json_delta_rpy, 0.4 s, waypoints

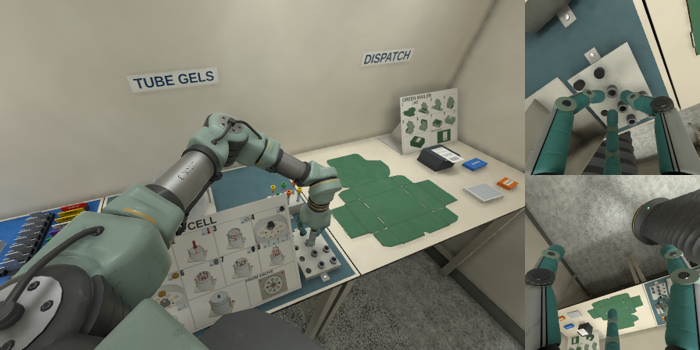R 309 -462 1344, 0 0 -100, 0 100 0, 142, tips 0 -82 147, 71 41 147, -71 41 147. L 534 140 931, 1 1 -100, 79 -62 0, 27, tips 0 22 147, 18 -11 147, -19 -11 146. Base. Head 33 40. Camera 98 43 1547, 64 41 -65, 54 -84 0

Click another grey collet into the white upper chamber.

{"right": {"position": {"x": -0.2, "y": 0.5, "z": 0.3}, "rotation": {"roll": -0.1, "pitch": 0.1, "yaw": 0.0}}, "left": {"position": {"x": -1.4, "y": 1.4, "z": -34.0}, "rotation": {"roll": -0.7, "pitch": 0.2, "yaw": 0.0}, "thumb": {"thumb_x": 0.0, "thumb_y": -0.8, "thumb_z": -0.3}, "index": {"index_x": -0.6, "index_y": 0.5, "index_z": -0.4}, "middle": {"middle_x": 0.0, "middle_y": -0.1, "middle_z": 0.0}}}
